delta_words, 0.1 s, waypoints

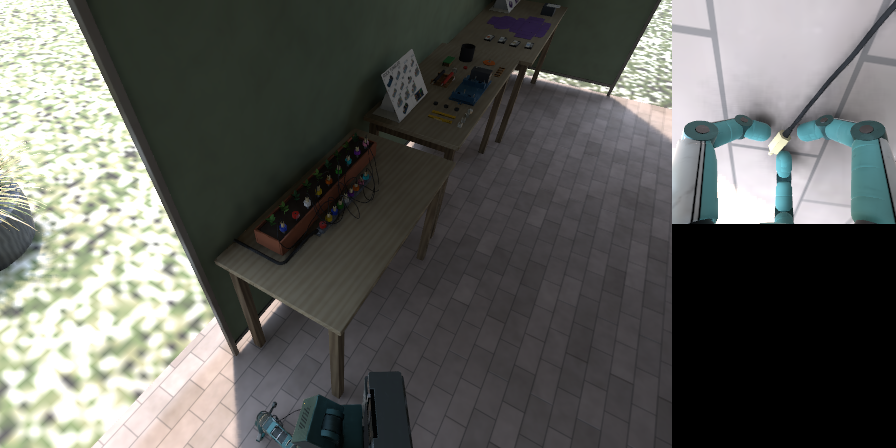R -379 2155 582, -9 99 -6, 58 0 -81, 33, tips 0 -25 136, 22 13 136, -21 12 136. Base. Camera 2154, -1 73 68, 100 1 0

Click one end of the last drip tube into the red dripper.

R right 0 tipaway 0 close 10t500505500i496498500m505497500 B500500500
